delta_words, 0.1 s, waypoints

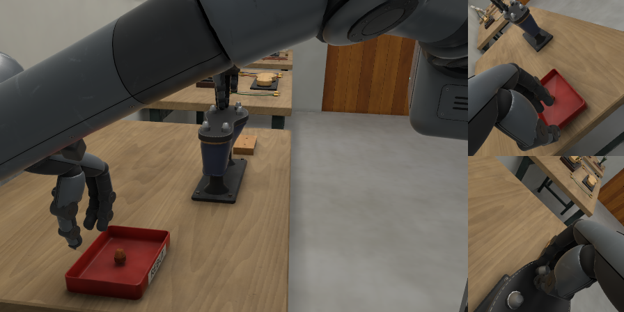R -26 240 1070, 0 100 -1, 0 1 100, 10, tips 17 33 123, 25 61 125, 6 58 125, -14 43 56. L -187 280 484, 0 100 0, -27 0 -96, 30, tips 17 -24 123, 26 -70 125, 6 -70 125, -13 -40 67. Base. Camera 416, 1 34 94, 100 -2 0

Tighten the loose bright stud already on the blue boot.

R left 2 near 1 cw 2 open 5t500496500i500503500m500501500r500500500 L near 1 tipaway 0 open 1t500501501i500500500m500500500r500500500 B500500500
